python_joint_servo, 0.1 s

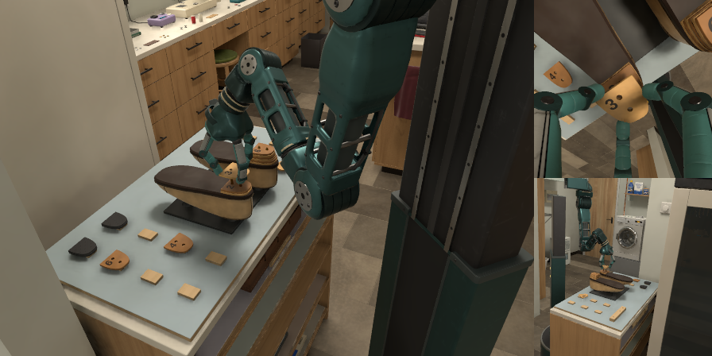R joints 81 8 122 34 -103 139, 193 -329 164, 0 1 -100, -91 42 0, 51, tips 0 -34 151, 30 17 151, -30 17 152. Torso joints 832. Base. Camera 351 427 664, -24 -79 -57, -94 33 -5
arm.servo_j([1.413, 0.140, 2.130, 0.585, -1.798, 2.434])
arm.gripper.move(0.051)
arm.move_thumb(0.000, -0.034, 0.151)
arm.move_index(0.030, 0.017, 0.151)
arm.move_middle(-0.030, 0.017, 0.152)
torso.move(0.832)
base.move(0.000, 0.000, 0.000)

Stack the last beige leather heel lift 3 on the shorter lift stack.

arm.servo_j([1.414, 0.137, 2.110, 0.599, -1.792, 2.398])
arm.gripper.move(0.037)
arm.move_thumb(0.000, -0.024, 0.148)
arm.move_index(0.015, 0.010, 0.146)
arm.move_middle(-0.014, 0.009, 0.147)
